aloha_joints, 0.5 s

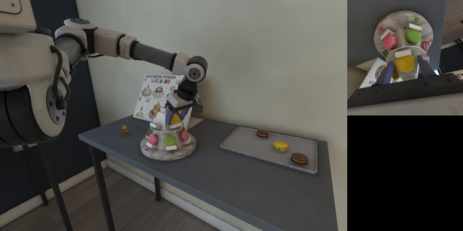R joints -36 112 101 117 94 94 38, 697 -58 989, 23 45 -86, -89 46 0, 62. Torso joints 682. Base. Camera 104 -311 1225, 87 38 -32, 39 -92 -5
[-0.626, 1.955, 1.760, 2.049, 1.637, 1.648, 0.660, 0.56, 0.682, 0.000, 0.000, 0.000]

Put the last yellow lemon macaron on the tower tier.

[-0.524, 1.970, 1.658, 1.959, 1.515, 1.676, 0.586, 0.56, 0.682, 0.000, 0.000, 0.000]
